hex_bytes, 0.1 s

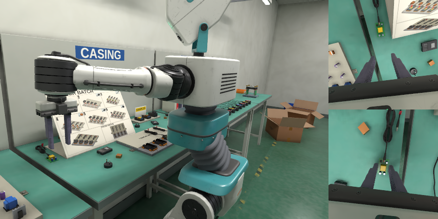R 150 404 1496, 0 100 0, 68 0 73, 35. L -382 326 745, 0 100 0, 64 0 76, 51. Base. Camera 1227, 1 23 97, 100 -5 0

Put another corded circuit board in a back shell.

800800800800800800E7B800800800800800800C3B800800800
